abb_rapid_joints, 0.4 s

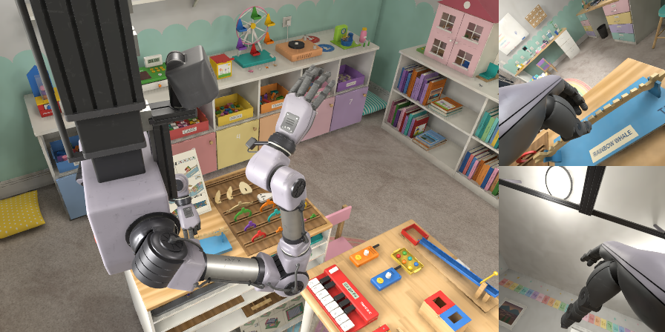R joints 57 6 132 -152 57 -170, 461 -76 909, 87 49 4, -3 -3 100, 96, tips 15 -12 123, 26 105 124, 5 106 125, -16 106 122, -40 102 103. L joints -37 37 125 66 -70 -77, 186 280 120, 0 -1 -100, -4 100 -1, 20, tips 15 -29 124, 22 -64 125, 5 -64 125, -11 -40 66, -27 -37 59. Torso joints 633. Base. Camera 4 -812 1388, 29 71 -64, 93 -36 2
T_ROB_R: MoveAbsJ [57.4,5.8,131.8,-151.8,57.3,-169.9], vmax, fine, tool0;
T_ROB_R: g_MoveTo 96.0;
T_ROB_R: Set_thumb [15.0,-12.1,123.1];
T_ROB_R: Set_index [25.9,105.5,124.4];
T_ROB_R: Set_middle [5.0,106.4,125.3];
T_ROB_R: Set_ring [-16.1,106.2,121.7];
T_ROB_R: Set_little [-39.7,102.0,103.2];
T_ROB_L: MoveAbsJ [-37.4,37.0,124.9,65.7,-70.5,-76.5], vmax, fine, tool0;
T_ROB_L: g_MoveTo 20.3;
T_ROB_L: Set_thumb [14.7,-29.0,123.9];
T_ROB_L: Set_index [22.0,-64.4,125.0];
T_ROB_L: Set_middle [5.0,-64.3,125.2];
T_ROB_L: Set_ring [-11.3,-40.3,66.0];
T_ROB_L: Set_little [-27.0,-37.3,59.2];
Set_torso [633.2];
Set_base [0.0,0.0,0.0];

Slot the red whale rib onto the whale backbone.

T_ROB_R: MoveAbsJ [57.4,5.8,131.8,-151.8,57.3,-169.8], vmax, fine, tool0;
T_ROB_R: Set_thumb [15.0,-12.0,123.1];
T_ROB_R: Set_index [25.9,105.4,124.4];
T_ROB_R: Set_ring [-16.1,106.2,121.8];
T_ROB_L: MoveAbsJ [-41.3,46.9,131.7,69.2,-64.4,-69.3], vmax, fine, tool0;
T_ROB_L: g_MoveTo 20.1;
T_ROB_L: Set_thumb [14.6,-29.2,123.9];
T_ROB_L: Set_index [21.9,-64.2,124.9];
T_ROB_L: Set_middle [5.0,-64.3,125.1];
T_ROB_L: Set_ring [-11.5,-40.5,65.6];
T_ROB_L: Set_little [-27.3,-37.7,58.8];
Set_base [0.1,0.0,0.0];
